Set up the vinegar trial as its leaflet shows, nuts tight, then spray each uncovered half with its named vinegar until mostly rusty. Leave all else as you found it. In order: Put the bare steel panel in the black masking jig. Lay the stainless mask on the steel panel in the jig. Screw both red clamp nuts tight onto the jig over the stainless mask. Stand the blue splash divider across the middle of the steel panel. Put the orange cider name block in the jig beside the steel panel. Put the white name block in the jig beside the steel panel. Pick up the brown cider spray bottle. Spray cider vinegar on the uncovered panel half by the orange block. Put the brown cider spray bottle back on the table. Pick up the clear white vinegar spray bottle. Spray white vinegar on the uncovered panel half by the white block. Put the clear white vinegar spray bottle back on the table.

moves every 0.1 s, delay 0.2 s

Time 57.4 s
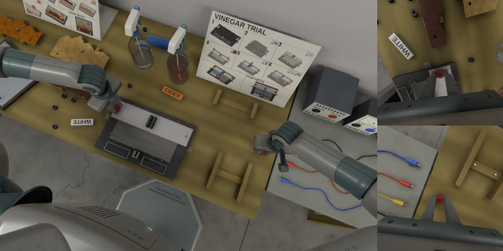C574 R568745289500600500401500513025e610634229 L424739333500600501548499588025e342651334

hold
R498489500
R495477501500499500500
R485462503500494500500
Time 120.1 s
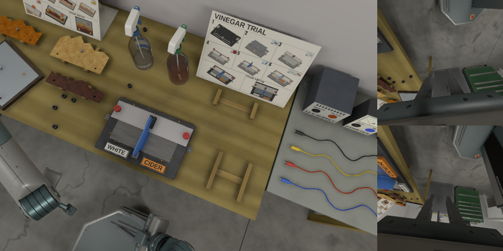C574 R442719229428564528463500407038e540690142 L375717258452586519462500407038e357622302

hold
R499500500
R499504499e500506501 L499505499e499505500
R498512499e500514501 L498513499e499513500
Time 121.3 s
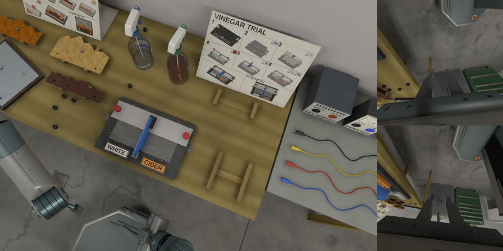C574 R441733228428564528463500407038e539703142 L374731257452586519462500407038e357636302

Le498507500
hold
hold
hold
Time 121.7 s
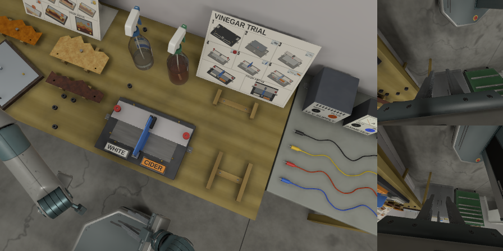C574 R442738228428564528463500407038e540710142 L374736257452586519462500407038e356642302

hold
L507497508500500500540
L516493518501499499540
L529488531505497496540
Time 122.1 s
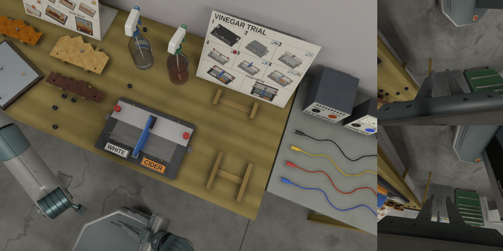C574 R442738228428564528463500407038e540710142 L374736257453586519462500407038e356641302

L538485540510494492531
L545482547514491488500e501477497
L549480551517489485500e503476496
L550480553519487482500
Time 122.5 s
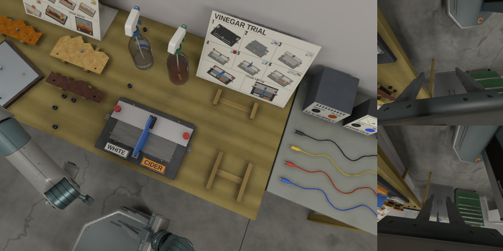C574 R442738228428564528463500407038e540710142 L383733266455587522465506406106e356637301

L550479554520485479500
L550479555520484477500
L549478556520483474500
L549479555520483472500e494494500
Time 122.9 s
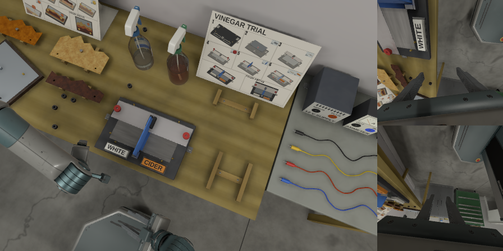C574 R442738228428564528463500407038e540709142 L400727284468588534483530406106e356630300

L547478554519483471500
L547478554517484469500
L546478554515485468500
L546481554514485467500
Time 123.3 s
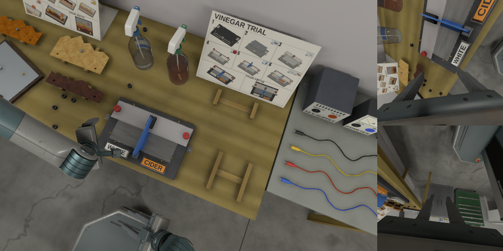C574 R442738228428564528463500407038e540710142 L417720303486586549515551415106e355628300

L547484553512485466500e495521504
L551488552511486465500e499526504
L554492552509488465500e502533504
L556498550507489465500e508540503
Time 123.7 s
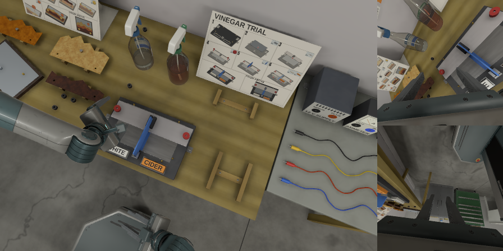C574 R442738228428564528463500407038e540710142 L433713322506578562550552430106e352632301

Re500500501 L557504548506490466500e513545501
Re500501502 L558509546504492468500e519548499
L557512544503494470500e524550496
L554514541502496474500e526546494
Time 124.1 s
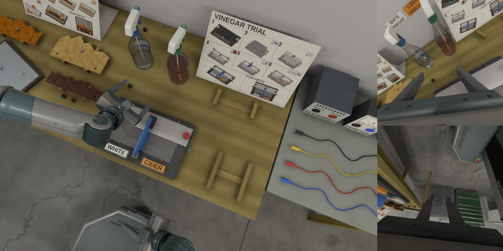C574 R442738228428564528463500407038e540709142 L453711340525566571577531444106e355643302

L548515538502497478500e529543491
L537514530502498485500e527533491
L526511522501499490500e521523492
L513507511
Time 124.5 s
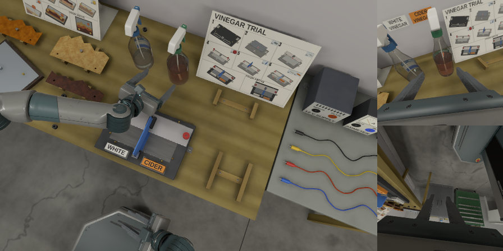C574 R442739228428564528463500407038e540710142 L472716355539554575586507450106e363658300

L505503504
hold
L499500499
hold
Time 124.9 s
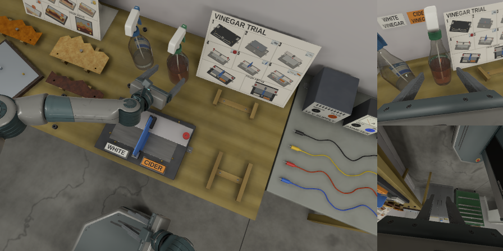C574 R442738228428564528463500407038e540709142 L479719361542550576587500451106e368663298

L500500500
L505504506500498500500
L509509514500496500500
L514513521500495500500
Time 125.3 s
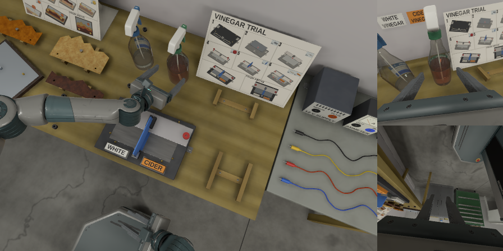C574 R442738228428564528463500407038e540709142 L479719362542550576587500451106e368664298

L515515524500496500500
L515516525
L512515524
L509512521
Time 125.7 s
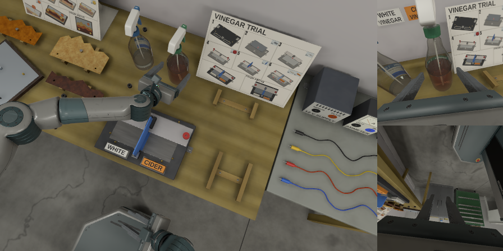C574 R442738228428564528463500407038e540709142 L484724369538550577590500456106e377667295

L507509516
L503505509
L501501504
hold
